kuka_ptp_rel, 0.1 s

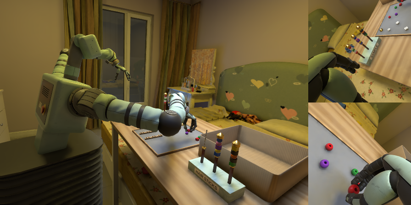R joints 62 74 -39 103 78 -96 95, 608 -353 849, 0 -1 -100, 91 -41 0, 14, tips 13 24 104, 18 50 105, 4 50 105. L joints -15 135 46 95 154 -63 6, 530 240 1077, 0 0 -100, -77 64 0, 81, tips 13 10 103, 18 -89 104, 3 -90 105. Torso joints 137. Base. Camera -140 -858 1209, 66 71 -23, 74 -67 5

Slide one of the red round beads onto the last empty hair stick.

R: PTP_REL {A1 2.28, A2 2.47, A3 0.62, A4 0.96, A5 4.65, A6 -4.06, A7 3.16}
R: GRIP(0.0)
R: SET_thumb({thumb_x 0.8, thumb_y 1.1, thumb_z -0.1})
R: SET_index({index_x -0.8, index_y -2.0, index_z 0.1})
